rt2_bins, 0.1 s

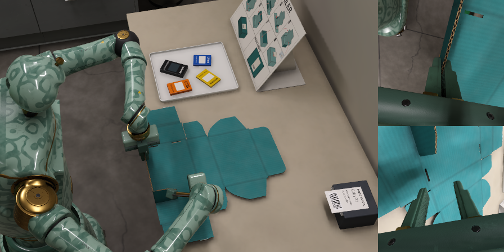R 542 -178 108, -4 63 -77, -2 77 64, 39. L 415 5 65, 4 -3 -100, 100 4 4, 3. Base. Camera 387 -1004 1483, 11 61 -79, 98 -20 -2

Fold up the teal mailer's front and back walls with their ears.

0 143 118 128 132 128 128 136 128 130 130 124 129 128 255 128 128 128
